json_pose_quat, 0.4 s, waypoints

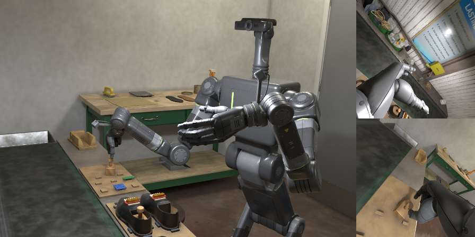R 380 -495 107, -1 -3 -100, -35 -94 4, 20, tips 15 22 125, 15 71 125, 6 44 74, -10 40 66, -21 39 60. L 589 212 445, 24 -96 -12, -92 -26 29, 96, tips 15 12 123, 21 -106 124, 4 -106 125, -13 -107 122, -28 -104 102. Base. Camera 1312 908 688, -67 -70 -24, -73 68 4
{"right": {"position": [0.380, -0.495, 0.107], "rotation": [0.018, 0.984, -0.177, -0.003], "gripper": 0.020, "thumb": [0.015, 0.022, 0.125], "index": [0.015, 0.071, 0.125], "middle": [0.006, 0.044, 0.074], "ring": [-0.010, 0.040, 0.066], "little": [-0.021, 0.039, 0.060]}, "left": {"position": [0.589, 0.212, 0.445], "rotation": [0.482, 0.651, -0.368, 0.457], "gripper": 0.096, "thumb": [0.015, 0.012, 0.123], "index": [0.021, -0.106, 0.124], "middle": [0.004, -0.106, 0.125], "ring": [-0.013, -0.107, 0.122], "little": [-0.028, -0.104, 0.102]}, "base": [0.000, 0.000, 0.000]}

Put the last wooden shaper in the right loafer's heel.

{"right": {"position": [0.380, -0.496, 0.084], "gripper": 0.019, "thumb": [0.015, 0.023, 0.124], "index": [0.015, 0.070, 0.125], "middle": [0.006, 0.044, 0.075], "little": [-0.021, 0.039, 0.059]}}
